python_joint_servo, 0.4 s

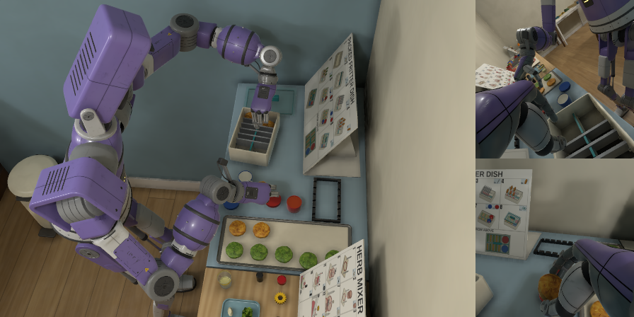R joints 39 20 -48 117 9 -74 77, 444 48 94, 8 53 -84, 99 -15 0, 43, tips 15 17 124, 23 74 125, 6 76 125, -10 42 57. L joints 93 63 -89 80 129 -79 -94, 430 289 138, -3 -9 -100, 21 97 -9, 15, tips 15 -25 124, 15 -68 126, 7 -44 74, -10 -40 66. Torso joints 503. Base. Camera 512 -770 1395, -9 58 -81, 100 5 -8
right.servo_j([0.684, 0.341, -0.841, 2.048, 0.161, -1.296, 1.344])
right.gripper.move(0.043)
right.move_thumb(0.015, 0.017, 0.124)
right.move_index(0.023, 0.074, 0.125)
right.move_middle(0.006, 0.076, 0.125)
right.move_ring(-0.010, 0.042, 0.057)
left.servo_j([1.621, 1.108, -1.555, 1.397, 2.257, -1.381, -1.641])
left.gripper.move(0.015)
left.move_thumb(0.015, -0.025, 0.124)
left.move_index(0.015, -0.068, 0.126)
left.move_middle(0.007, -0.044, 0.074)
left.move_ring(-0.010, -0.040, 0.066)
torso.move(0.503)
base.move(0.000, 0.000, 0.000)

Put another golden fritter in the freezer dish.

right.servo_j([0.428, 0.221, -0.862, 2.144, -0.093, -1.026, 1.569])
right.gripper.move(0.028)
right.move_thumb(0.015, 0.024, 0.123)
right.move_index(0.023, 0.072, 0.125)
right.move_middle(0.006, 0.072, 0.124)
right.move_ring(-0.010, 0.041, 0.057)
left.servo_j([1.505, 1.144, -1.484, 1.593, 2.555, -1.261, -1.658])
left.gripper.move(0.016)
left.move_middle(0.007, -0.044, 0.073)
